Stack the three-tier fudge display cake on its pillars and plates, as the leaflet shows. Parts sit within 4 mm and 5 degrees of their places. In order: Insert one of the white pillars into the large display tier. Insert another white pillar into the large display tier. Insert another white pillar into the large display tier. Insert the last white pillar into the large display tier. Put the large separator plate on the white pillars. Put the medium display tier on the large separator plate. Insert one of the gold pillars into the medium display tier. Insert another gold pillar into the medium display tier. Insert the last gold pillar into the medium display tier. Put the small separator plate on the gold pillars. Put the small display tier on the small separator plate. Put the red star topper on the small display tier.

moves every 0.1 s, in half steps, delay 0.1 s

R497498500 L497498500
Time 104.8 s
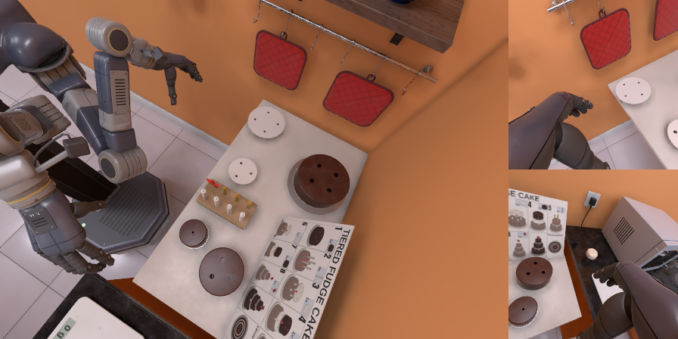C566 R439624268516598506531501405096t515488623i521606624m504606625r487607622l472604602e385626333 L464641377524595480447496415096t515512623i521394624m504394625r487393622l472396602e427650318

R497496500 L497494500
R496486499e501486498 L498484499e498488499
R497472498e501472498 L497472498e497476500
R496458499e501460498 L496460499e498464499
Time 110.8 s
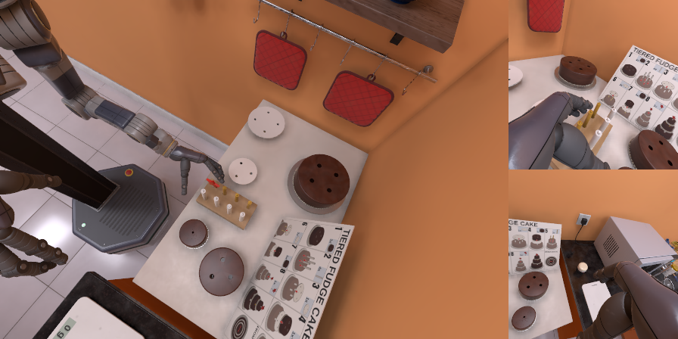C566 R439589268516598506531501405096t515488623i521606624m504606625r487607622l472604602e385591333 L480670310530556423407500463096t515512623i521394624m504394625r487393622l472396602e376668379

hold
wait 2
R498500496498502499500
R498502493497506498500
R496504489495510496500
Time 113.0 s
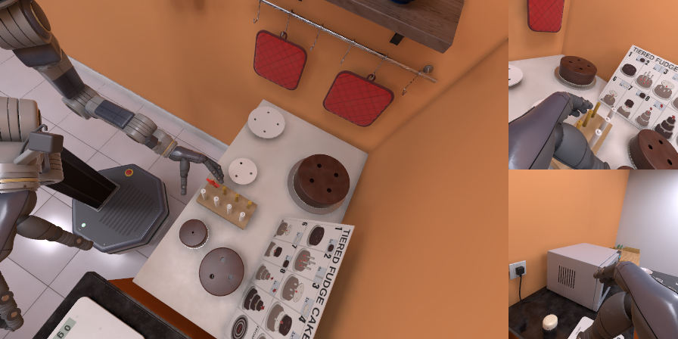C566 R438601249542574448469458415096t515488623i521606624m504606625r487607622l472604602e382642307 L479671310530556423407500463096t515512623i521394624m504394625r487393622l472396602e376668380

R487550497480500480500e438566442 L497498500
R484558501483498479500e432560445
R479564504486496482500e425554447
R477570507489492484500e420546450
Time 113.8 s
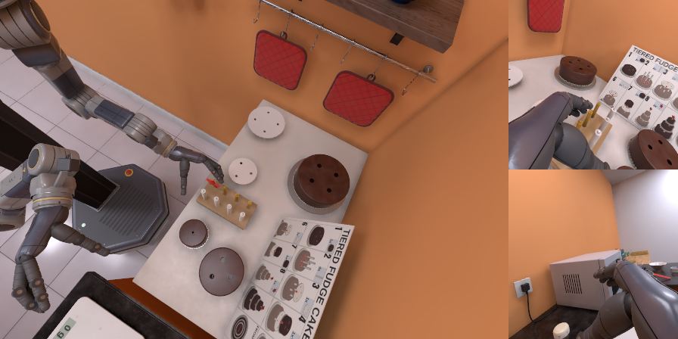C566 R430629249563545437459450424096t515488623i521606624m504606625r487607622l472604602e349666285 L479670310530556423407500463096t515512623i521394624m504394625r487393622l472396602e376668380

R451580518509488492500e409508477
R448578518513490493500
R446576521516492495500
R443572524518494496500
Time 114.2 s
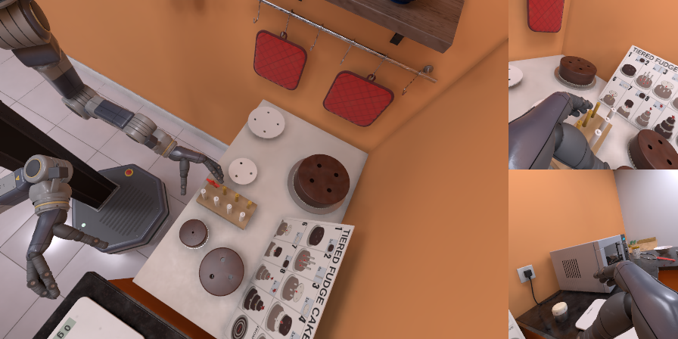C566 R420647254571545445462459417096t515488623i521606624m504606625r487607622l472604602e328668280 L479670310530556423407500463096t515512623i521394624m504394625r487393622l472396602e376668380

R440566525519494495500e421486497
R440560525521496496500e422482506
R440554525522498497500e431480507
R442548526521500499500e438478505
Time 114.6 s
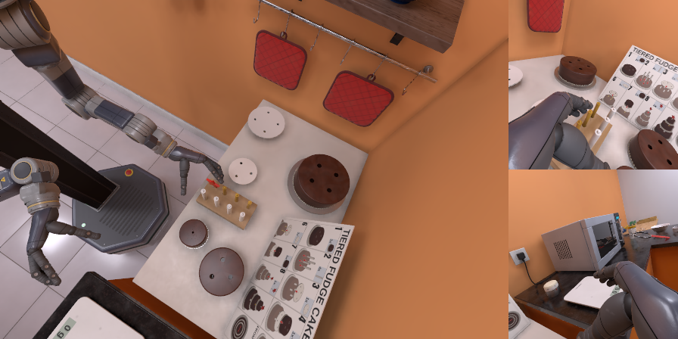C566 R408662259574549455464473411096t515488623i521606624m504606625r487607622l472604602e311665279 L479670310530556423407500463096t515512623i521394624m504394625r487393622l472396602e376668379

R445542526520502497500e445478506
R449536524520502497500e451478508
R454530520518504499500e458480508
R460524519516504499500e465480509
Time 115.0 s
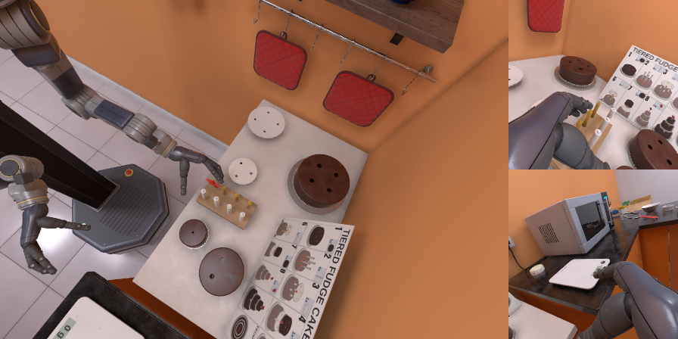C566 R396671265575554463463488408096t515488623i521606624m504606625r487607622l472604602e298660280 L479670310530556423407500463096t515512623i521394624m504394625r487393622l472396602e376668379

R465520519513504500500e471482508
R471516515510502500500e475486506
R479510511508502499500e482490504
R487506507506502499500
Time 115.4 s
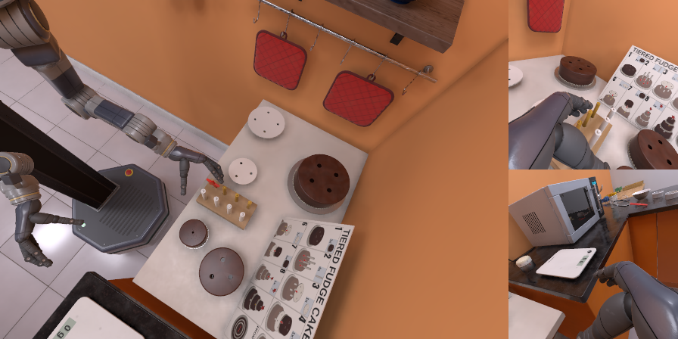C566 R388676269574558467461497408096t515488623i521606624m504606625r487607622l472604602e291657281 L479670310530556423407500463096t515512623i521394624m504394625r487393622l472396602e376668379

R492502504
hold
hold
hold
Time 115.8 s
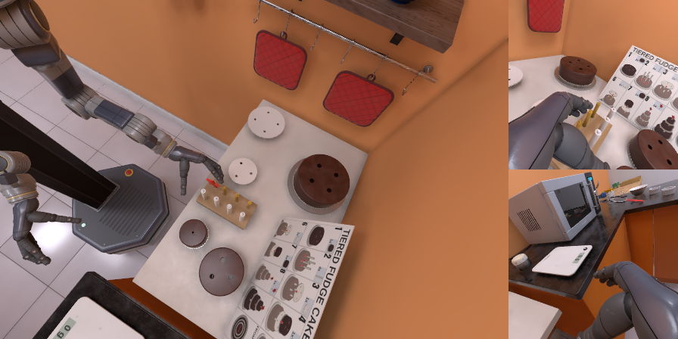C566 R386677270574559468460500408096t515488623i521606624m504606625r487607622l472604602e290656282 L479670310530556423407500463096t515512623i521394624m504394625r487393622l472396602e376668379

Ri499500500m500496500
Ri497500500m500476497r500484501l500495502
Ri496500500m501449480r500456492l502471507
Ri495500500m502445456r502438465l506442491
Rm502466457r503453448l507442463
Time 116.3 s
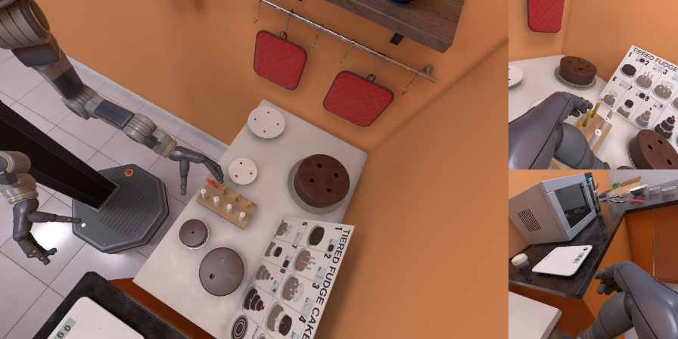C566 R386677270574559467460500408082t515488623i518605624m505566614r487574619l473585608e290656282 L479670310530556423407500463096t515512623i521394624m504394625r487393622l472396602e376668379

Rm501488474r502479458l505467455
Rm501497492l501493467
Rm500499495l500500489
Rr500500498l500500495
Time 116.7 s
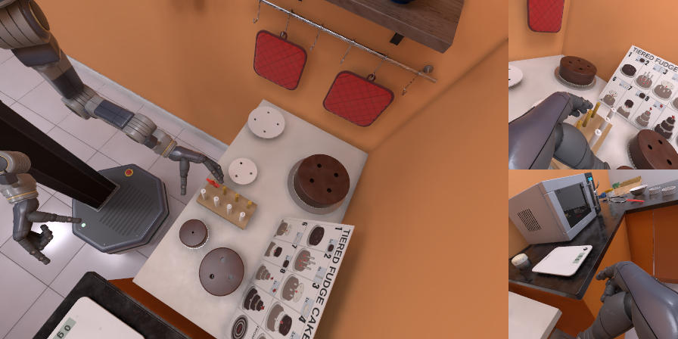C566 R386677270574559467460500408071t515488623i515605624m506544579r490540571l479538565e290656282 L479670310530556423407500463096t515512623i521394624m504394625r487393622l472396602e376668379

Rr500500498
Rm500500499r500500498
Rr500500498
Rt500505502i500489502 L501500498500502500500
R497498500t500512502i500483502 L506506492500504500500
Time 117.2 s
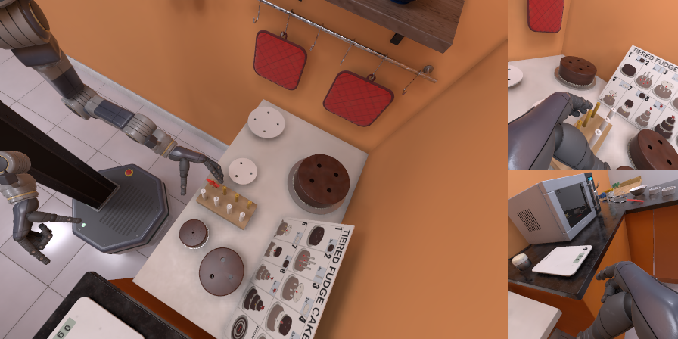C566 R386677270574559467460500408071t515488623i515605624m506544575r490540567l478538560e290656282 L479670310530557423407500464096t515512623i521394624m504394625r487393622l472396602e376668379

R497496500t500511501i500484501 L511510489500504500500
R499494502t500512500i500489500 L511512489500504500500
R499492502t500509500i500489500 L509508492
R497490500t500511500i500488500
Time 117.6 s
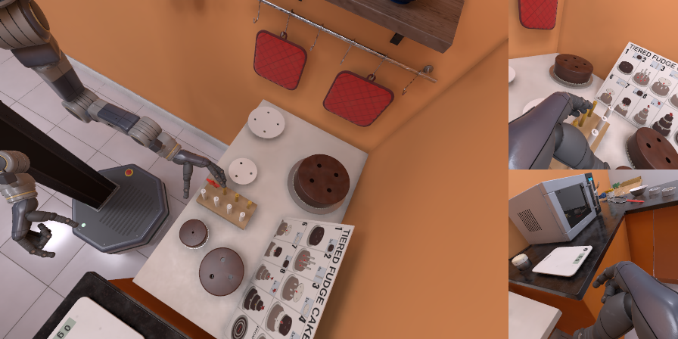C566 R386676270574559468460500408047t515502625i515586626m506544575r490540567l478538560e290656282 L482673307527557422406500467096t515512623i521394624m504394625r487393622l472396602e377668376

R497490500t500511500i500489500 L500500500
R497490500t500510500i500488500
R497490500t500510500i500494500
R497490500t500509500i500495500
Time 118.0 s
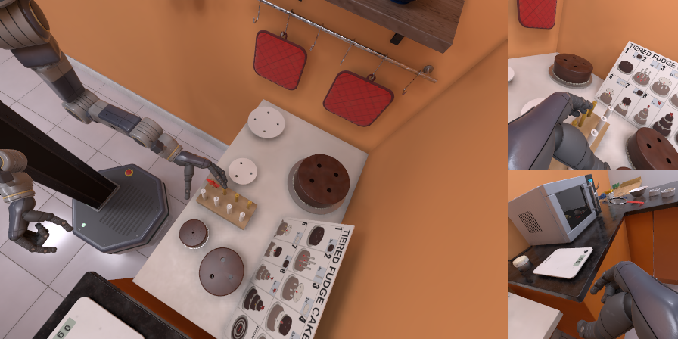C566 R386674270574559467460500408029t515513625i515573626m506544575r490540567l478538560e290656281 L482673307527557422406500466096t515512623i521394624m504394625r487393622l472396602e377668375

R499490502502500501500t500510500
R499490502t500505499i500491498m500500499r500501498l501501499
R497490500t500500499i500499500m500500499r500500499l501501500
R497492500t500502500m500501500
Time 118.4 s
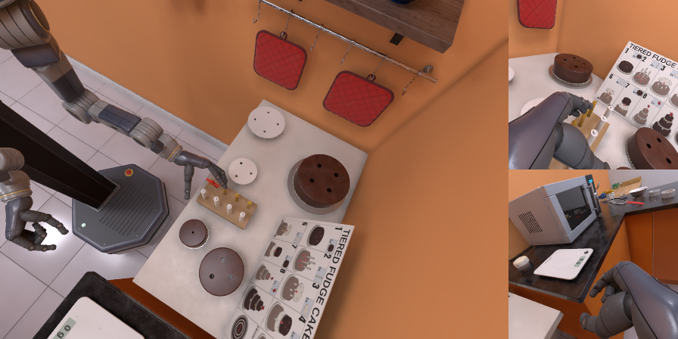C566 R386672270574559468460500408016t515524625i515567625m506543574r490540567l478539559e290656282 L482673307528557422406500466096t515512623i521394624m504394625r487393622l472396602e377668375

R497492500m500500501
R497492500
R499494502
R499496502
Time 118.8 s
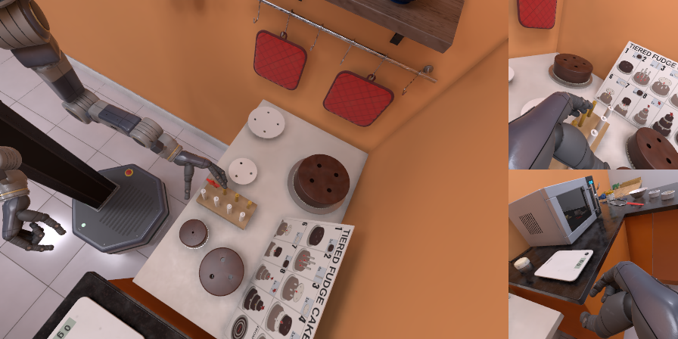C566 R386670270574559468460500408014t515526625i515568626m506544575r490540566l479539559e290656281 L482673307528557422406500466096t515512623i521394624m504394625r487393622l472396602e377668375

R497496500
R497496500
hold
hold
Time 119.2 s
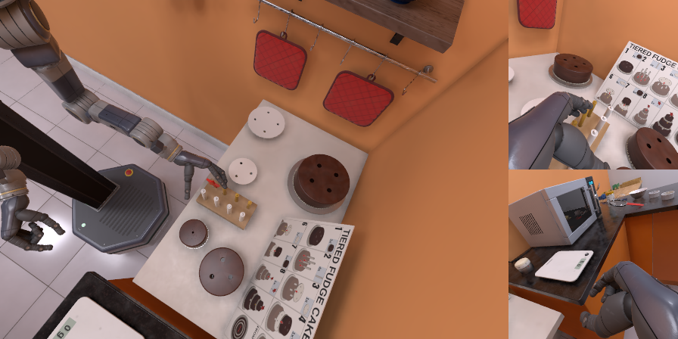C566 R385670270574559468460500408014t515526625i515568626m506544575r490540566l479539560e290656281 L482673307527557422406500467096t515512623i521394624m504394625r487393622l472396602e377668375

hold
hold
hold
R497498500 L499500502
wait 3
B503503502
B509509506
R500500503 B518516511
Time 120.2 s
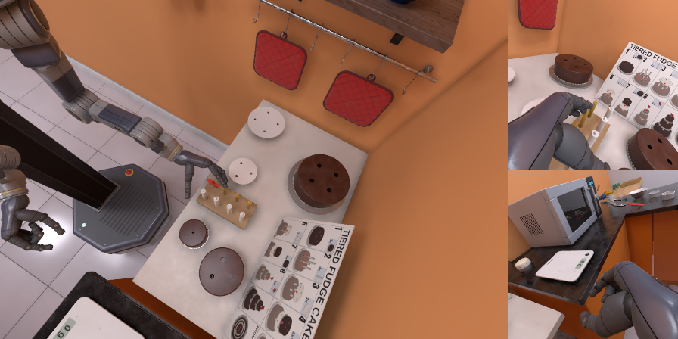C566 R386670270574559468460500408014t515526625i515568626m506544575r490540566l479539560e291656281 L483673308528557422406500466096t515512623i521394624m504394625r487393622l472396602e378668376

L506504505 B526524515
B533531520
B539537524
B543541527
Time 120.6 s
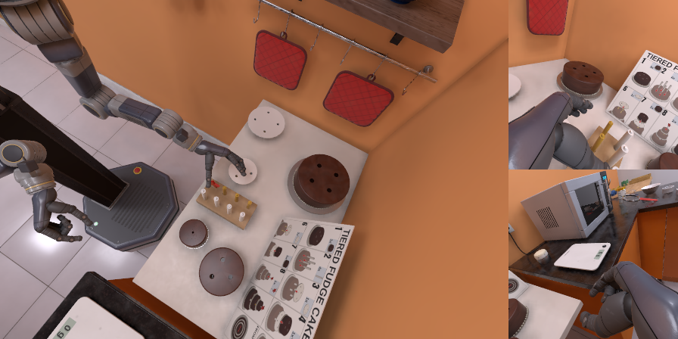C566 R406670277576559472465500406014t515526625i515568626m506544575r490540566l479539560e307656283 L500673320532557424408500461096t515512623i521394624m504394625r487393622l472396602e390668381

B546544528
B547546529
B547545529
B545543528
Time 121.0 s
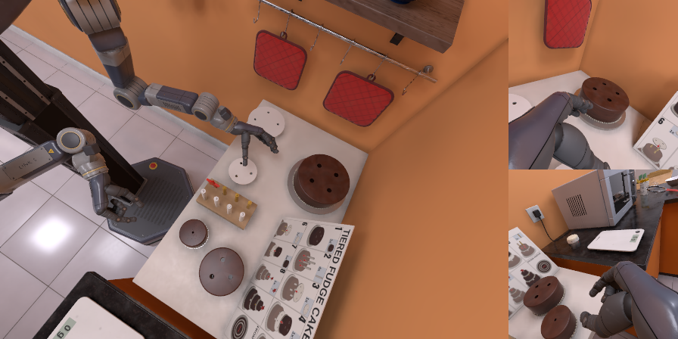C566 R434670289577559478472500404014t515526625i515568626m506544575r490540566l479539560e338656288 L525673339537557427411500454096t515512623i521394624m504394625r487393622l472396602e412668393

B542540526
B537536523
B531530520
L494496498 B524523515
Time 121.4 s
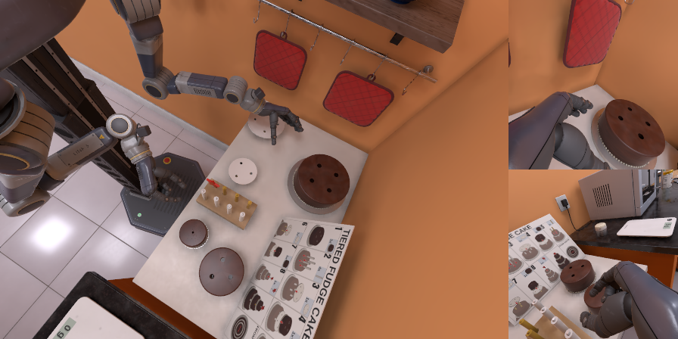C566 R465670306579559485481500402014t515526625i515568626m506544575r490540566l479539560e366656295 L551673364544557430415499447096t515512623i521394624m504394625r487393622l472396602e432668406

B517516510
B509508505
hold
hold
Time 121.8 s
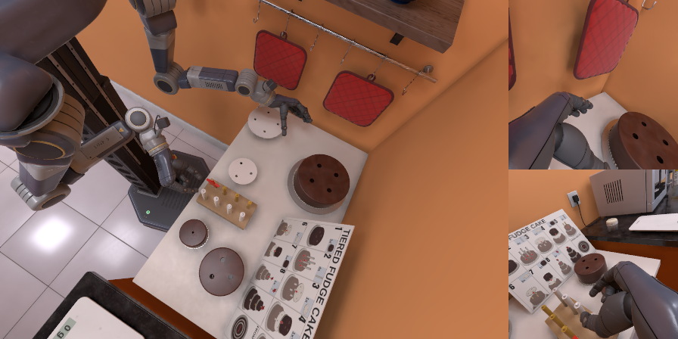C566 R474670312579559487483500401014t515526625i515568626m506543575r490540566l479539560e378656299 L559673372545557431417499445096t515512623i521394624m504394625r487393622l472396602e440668412

hold
hold
hold
R502518501 L516514492500504500500
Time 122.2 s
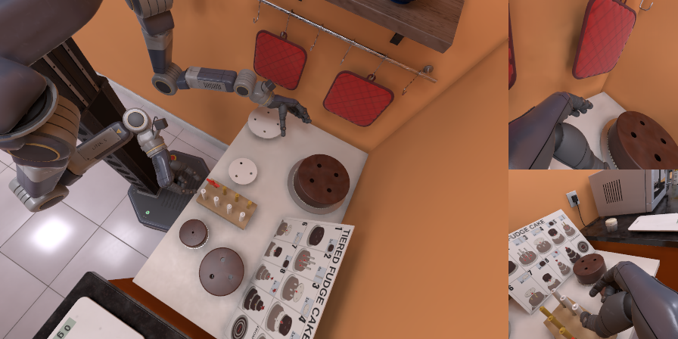C566 R473670311580559487483500401014t515526625i515568626m506543575r490540566l479539560e378656299 L558673371546557431417500445096t515512623i521394624m504394625r487393622l472396602e440668412

R501534498500498500500 L532526482500510500500
R502536497 L545536471498514499500
R501528498 L552542469498514499500
R500516500 L544536476500512500500
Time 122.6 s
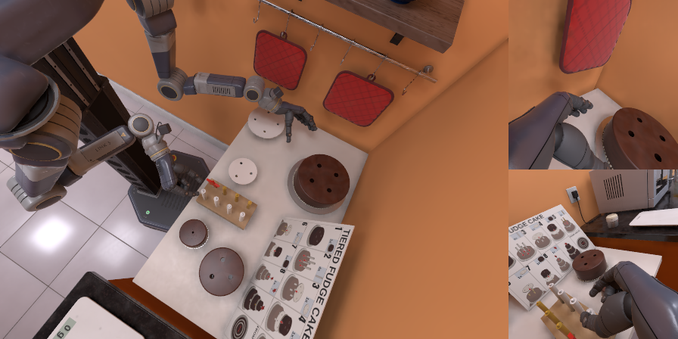C566 R474676311580559487484500401014t515526625i515568626m506543575r490540566l479539560e377655299 L566679366540556427413500451096t515512623i521394624m504394625r487393622l472396602e445668405

L529522485500508500500
L513510493
hold
hold
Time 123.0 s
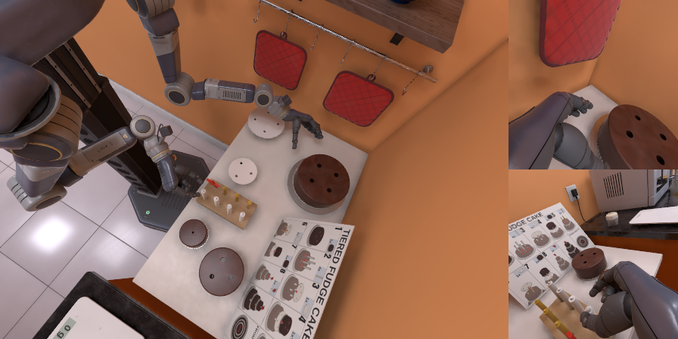C566 R474677311580559487484500401014t515526625i515568626m506543575r490540566l479539560e377655299 L572684363536556425410499456096t515512623i521394624m504394625r487393622l472396602e452667400

hold
R507518498
R515536494t500505500i500495500
R515538494498500499500t500506500i500494500
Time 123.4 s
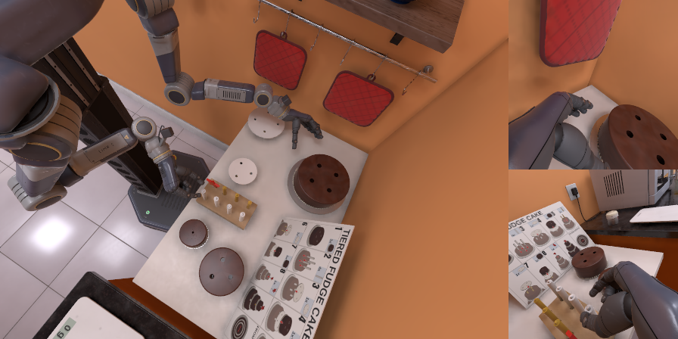C566 R475679311580559488484500401014t515526625i515568626m506543575r490540566l479539560e377655299 L571684363536556426410500456096t515512623i521394624m504394625r487393622l472396602e452667399

R512530497i500494500
R506518499t499505500i500493500
Rt499505500i500494500
Rt500505500i501493500
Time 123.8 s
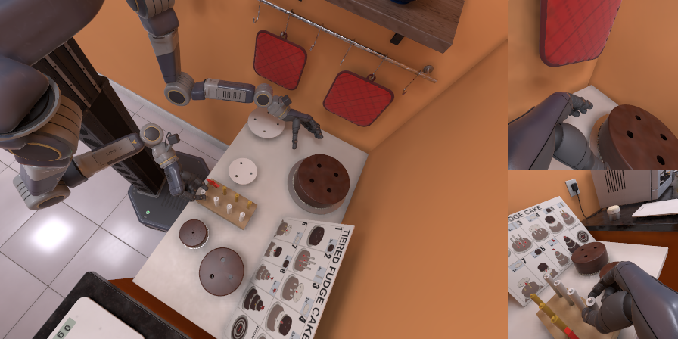C566 R478686310580559487484500401003t515533625i515560626m506543575r490540566l479539560e379656300 L572684363536556426410499456096t515512623i521394624m504394625r487393622l472396602e452667400

Rt500505500i501493500
Rt500505500i501494499
Rt500502499i500497499
Rt501506498i501494498m500500499
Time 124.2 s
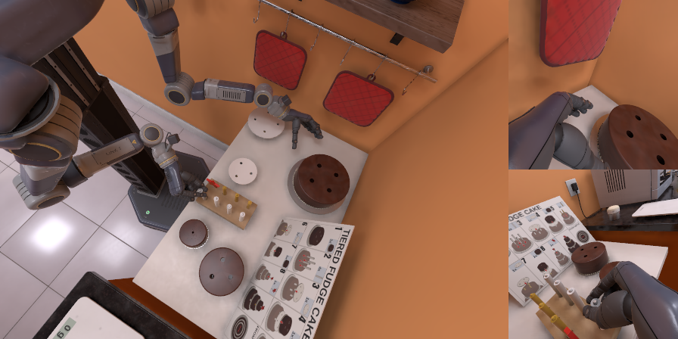C566 R478686310580559487484500401000t515537625i516554626m506543575r490540566l479539560e378656300 L571684363536556426410499456096t515512623i521394624m504394625r487393622l472396602e452667400

Rt501510496i502491497m500500497r500500497l500500498
Rt501512496i502488496
R503498500t501512496m500500497r500500497l501500497
R507498498t501509497i501492497
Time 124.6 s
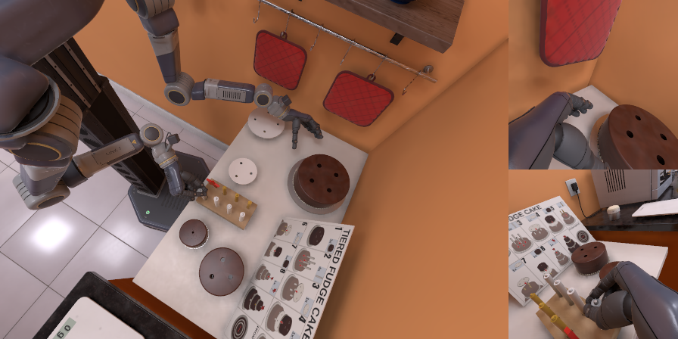C566 R478686310580559487484500401000t515539624i517551625m506544572r490540564l479540558e378656300 L571684363536556426410499456096t515512623i521394624m504394625r487393622l472396602e452667400

R506500499t500503499i500498499m500500501r500500501l500500501
Rt500499500i500501500
Rt500498500i500503500
R497498500t500496500i500504500
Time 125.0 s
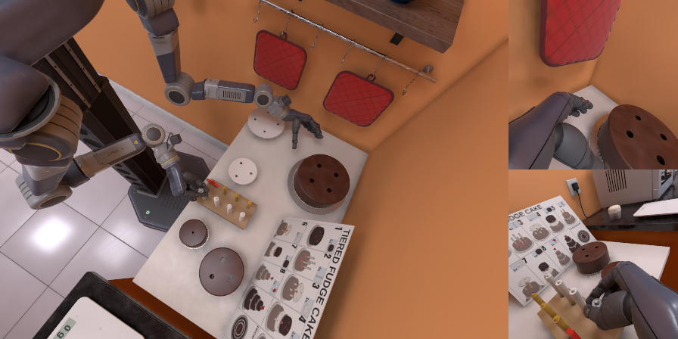C566 R479686310580559487484500401000t515538624i517552625m506543572r490540564l479539558e379657301 L572684363536556426410499456096t515512623i521394624m504394625r487393622l472396602e452667400

Rt500495500i500505500
Rt500488500i499514500m500500501r500500501l500500501
Rt500490500i499513500
Ri499510500m500500501
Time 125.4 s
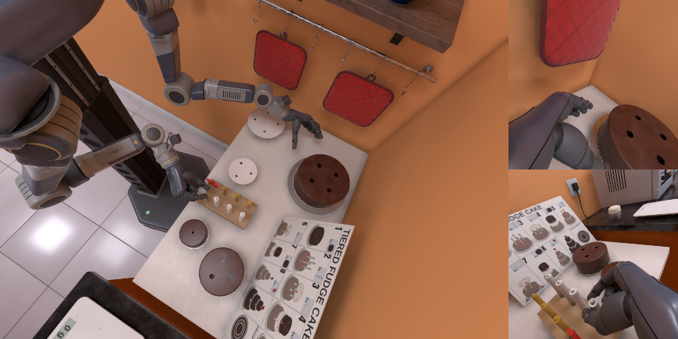C566 R479686310580559487484500401008t515529624i516562625m506544573r490540565l478539559e379657301 L571684363536556426410499456096t515512623i521394624m504394625r487393622l472396602e452667400

Rm500500501
hold
Ri499501500r500501501
hold
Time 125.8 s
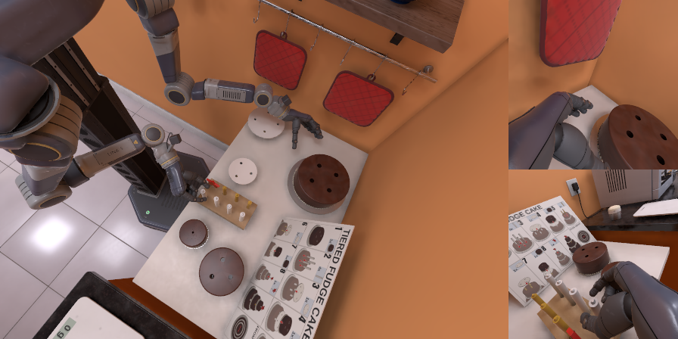C566 R479686310580559487484500401016t515525624i516568625m506544574r490540565l478539559e379657301 L571684363536556426410499456096t515512623i521394624m504394625r487393622l472396602e452667400

R493500502
R489500504
R488498503
R490498503
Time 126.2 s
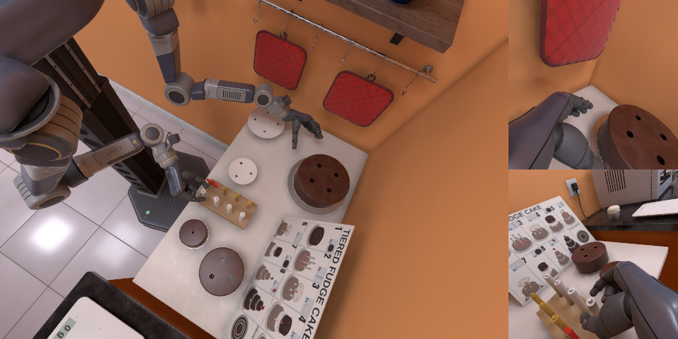C566 R478686310580559487484500401016t515525624i515569625m506544574r490541566l478540559e379656300 L571684363536556426410499456096t515512623i521394624m504394625r487393622l472396602e452667400

hold
hold
R497500500
hold
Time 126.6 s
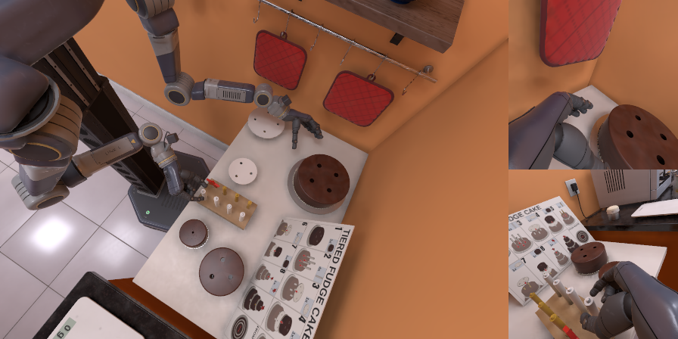C566 R477686310580559487484500401016t515525624i515569625m506544574r490541566l478540559e378656300 L571684363536556426410499456096t515512623i521394624m504394625r487393622l472396602e452667400

hold
hold
hold
hold
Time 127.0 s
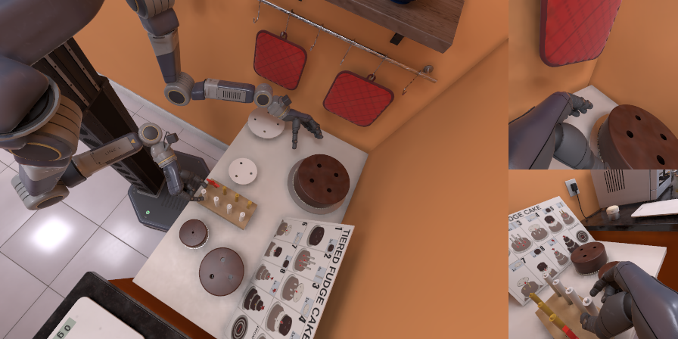C566 R477686310580559487484500401016t515525624i515569625m506544574r490541566l478540559e378656300 L571684363536556426410499456096t515512623i521394624m504394625r487393622l472396602e452667400

Rt500504500i500496500
hold
Rt500504500i500496500
Rt500504500i500495500
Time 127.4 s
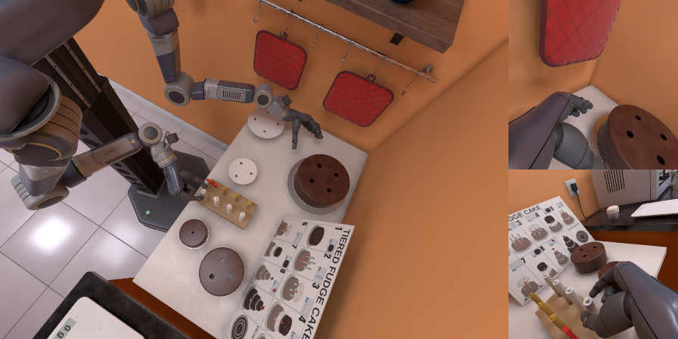C566 R477686310580559487484500401011t515528624i515566625m506544574r490541566l478540559e378656300 L571684363536556426410499456096t515512623i521394624m504394625r487393622l472396602e452667400

hold
Rt500503500i501495500
Rt500503500i501495500
Rt500503500i501495500
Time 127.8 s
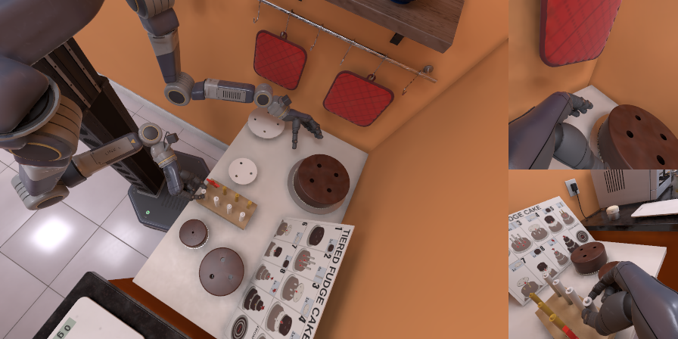C566 R477686310580559487484500401006t515531624i516561626m506544574r490541566l478540559e378656300 L571684363536556426410499456096t515512623i521394624m504394625r487393622l472396602e452667400

Rt500501499i500498499
Rt500506498i500494497m500500499r500500498l501500499
Rt501511497i501490496m500500497r500500497l501500497
Rt501513496i502489496
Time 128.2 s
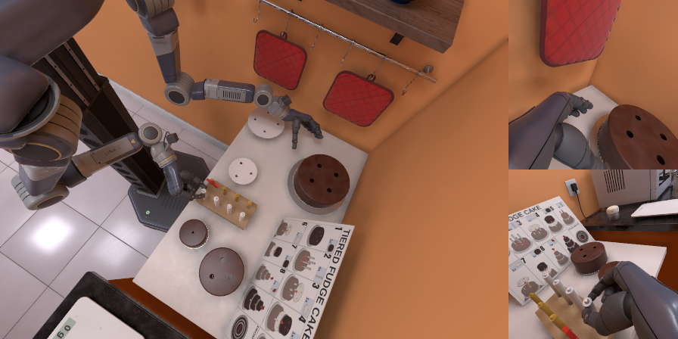C566 R477686310580559487484500401004t515532624i516559625m506544574r490541565l479540559e378656300 L571684363536556426410499456096t515512623i521394624m504394625r487393622l472396602e452667400

Rm500500497r500500497
Rm500500497r500500497l500500498
Rt501511497m500500497l500500498
Rm500500497r500500497l500501498
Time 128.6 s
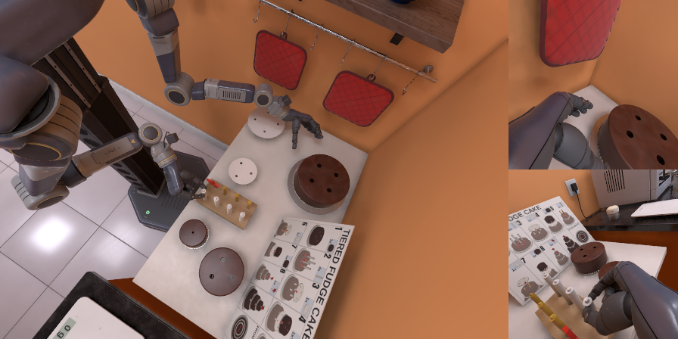C566 R477686310580559487484500401003t515533624i516559625m506544570r490540562l479540555e378656300 L571684363536556426410499456096t515512623i521394624m504394625r487393622l472396602e452667400

hold
Rm500500497r500501497l500501498
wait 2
R497474500m500500497r500501498l500501498
R497450500
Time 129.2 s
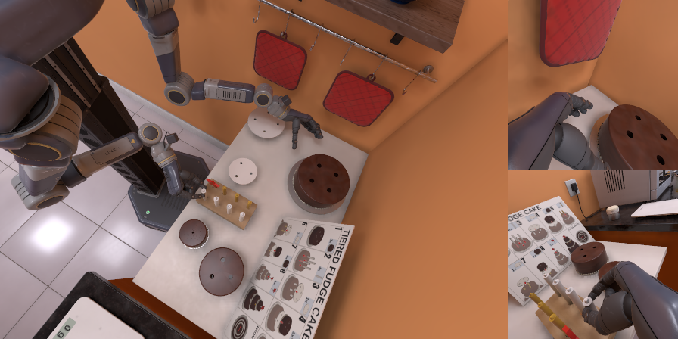C566 R477686310580559487484500401003t515533624i516559625m507544566r490541558l478541553e378656300 L571684363536556426410499456096t515512623i521394624m504394625r487393622l472396602e452667400

R499436502
R505428504500498500500m500501499r499501499
R521420516500492500500
R539416528500488500500
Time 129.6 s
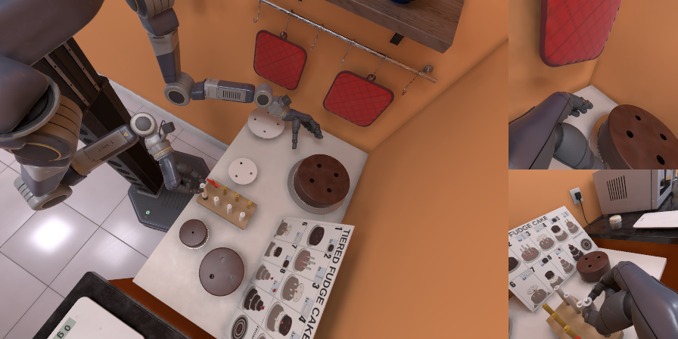C566 R478670311580559489486500401003t515533624i516559625m507545563r490542556l478542551e379657300 L571684363537556426410500456096t515512623i521394624m504394625r487393622l472396602e452667400

R556418533500486500500
R567424534498484499500
R581442532498482499500
R592458528501482498500
